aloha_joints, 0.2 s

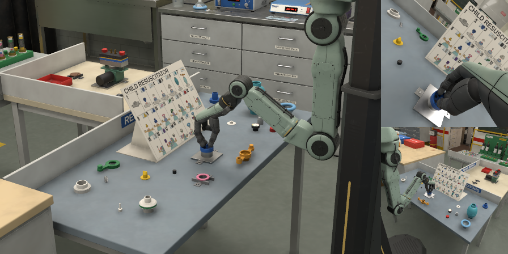R joints -19 -8 133 -3 -88 3, 461 141 63, 1 -1 -100, 97 26 0, 9, tips 20 44 149, 31 71 151, 8 72 152, -14 48 79. Torso joints 561. Base. Camera -915 1670 994, 64 -67 -39, -73 -68 -2
[-0.330, -0.141, 2.325, -0.046, -1.536, 0.050, 0.08, 0.020, 0.044, 0.149, 0.031, 0.071, 0.151, 0.008, 0.072, 0.152, -0.014, 0.048, 0.079, 0.561, 0.000, 0.000, 0.000]

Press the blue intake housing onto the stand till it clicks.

[-0.329, -0.132, 2.324, -0.041, -1.548, 0.052, 0.25, 0.021, 0.032, 0.151, 0.033, 0.080, 0.152, 0.008, 0.080, 0.154, -0.014, 0.048, 0.079, 0.561, 0.000, 0.000, 0.000]
